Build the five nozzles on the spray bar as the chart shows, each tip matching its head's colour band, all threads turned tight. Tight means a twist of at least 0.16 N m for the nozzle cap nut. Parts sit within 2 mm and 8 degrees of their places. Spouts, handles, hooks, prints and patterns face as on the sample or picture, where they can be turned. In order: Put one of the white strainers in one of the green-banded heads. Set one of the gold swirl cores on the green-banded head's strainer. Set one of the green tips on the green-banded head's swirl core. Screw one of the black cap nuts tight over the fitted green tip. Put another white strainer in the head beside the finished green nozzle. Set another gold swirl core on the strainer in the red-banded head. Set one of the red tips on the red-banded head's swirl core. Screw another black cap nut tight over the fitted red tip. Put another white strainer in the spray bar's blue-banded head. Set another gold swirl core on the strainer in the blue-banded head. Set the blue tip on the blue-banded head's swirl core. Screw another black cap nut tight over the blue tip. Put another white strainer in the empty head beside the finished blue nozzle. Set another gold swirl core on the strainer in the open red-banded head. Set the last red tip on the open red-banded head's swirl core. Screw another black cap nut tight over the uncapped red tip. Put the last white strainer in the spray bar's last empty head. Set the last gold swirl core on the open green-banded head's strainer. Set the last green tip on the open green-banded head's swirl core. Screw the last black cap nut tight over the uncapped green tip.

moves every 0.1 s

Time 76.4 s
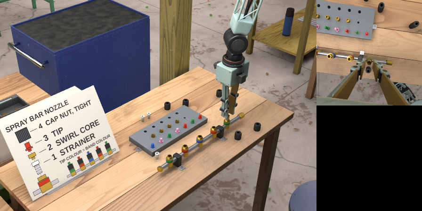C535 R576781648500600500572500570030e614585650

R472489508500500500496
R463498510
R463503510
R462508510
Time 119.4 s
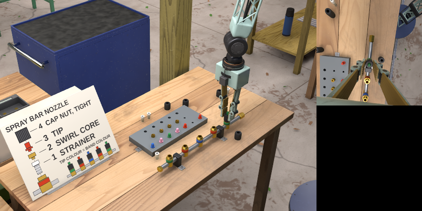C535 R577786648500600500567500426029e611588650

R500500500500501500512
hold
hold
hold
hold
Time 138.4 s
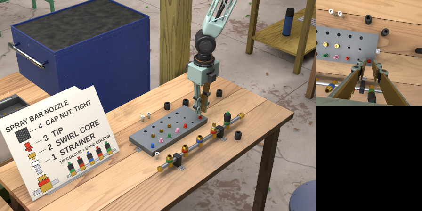C535 R549794666500600500572500570026e599602664

R500514500
R500511500
R500507500
R500506500
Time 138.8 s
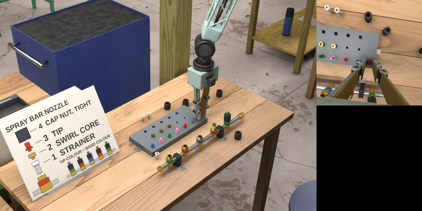C535 R549798666500600500572500570026e597605664

hold
hold
hold
R500500500500500500483
hold
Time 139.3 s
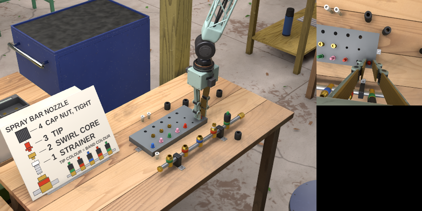C535 R549798666500600500572500570026e596606664

hold
hold
hold
R500500500500500500496
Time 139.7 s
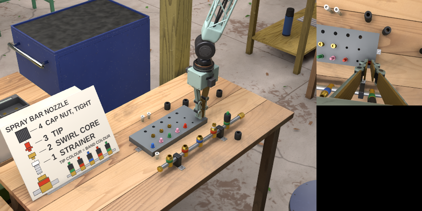C535 R549798666500600500572500570011e596606664

hold
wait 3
R500493500
R500485499
R502475495
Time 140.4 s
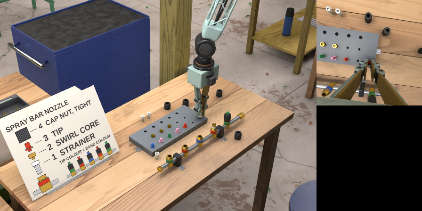C535 R549795666500600500572500570011e598604664

R503469490
R507466481
R509467472
R511473466
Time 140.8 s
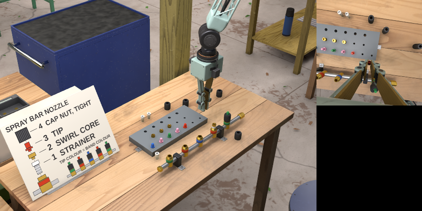C535 R551782658499600500572501570011e607592658

R512478462
R513485459
R514491458
R512498463
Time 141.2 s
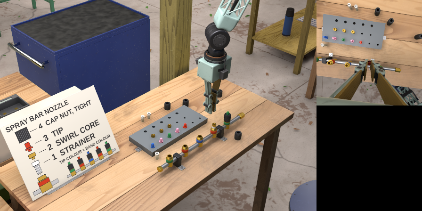C535 R557774641499600501572500570011e613586646

R509504470
R506509481
R504510491
R501507497
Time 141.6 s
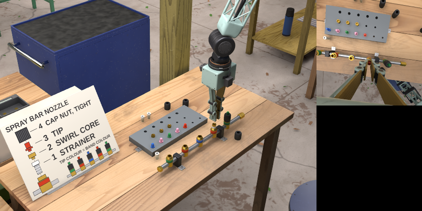C535 R560777632500600501572499570011e613587640

R500502499
hold
hold
R500503500
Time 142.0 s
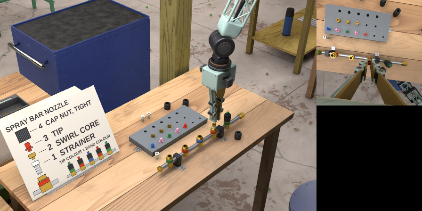C535 R560778632500600500572500570011e612587640

R500506500
R500507500
R500506500
R500506500
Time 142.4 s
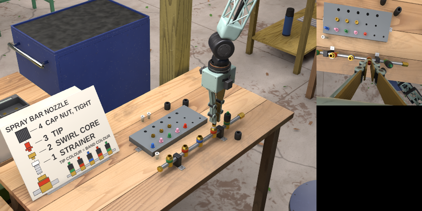C535 R560780632500600500572500570011e610590640

R500506500
hold
hold
hold
R500500500500500500515
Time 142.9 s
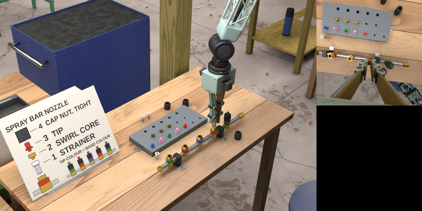C535 R560782632500600500572500570011e610590640

hold
hold
hold
hold
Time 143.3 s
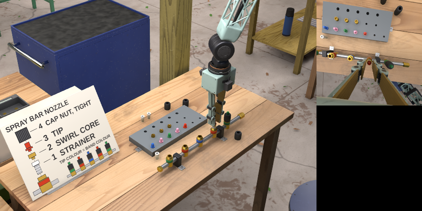C535 R560782632500600500572500570026e610590640

hold
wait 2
R500492500
R501483500500498500500
R506479501500489500500
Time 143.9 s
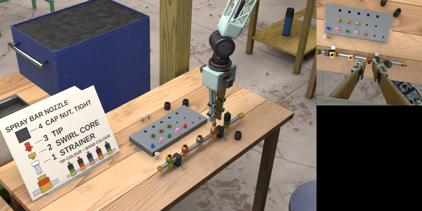C535 R561777632500600500569500572026e612588640

R511481502500478500516
R516485503500468500500
R520489503500462499500
R521493503500460499500
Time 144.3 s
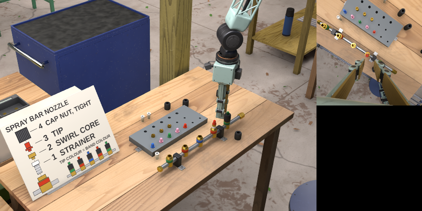C535 R568771634500600500527500596042e619581641

R522496504501459499500
R522497504501459500500
R522500503500460499500
R522502503500460499500
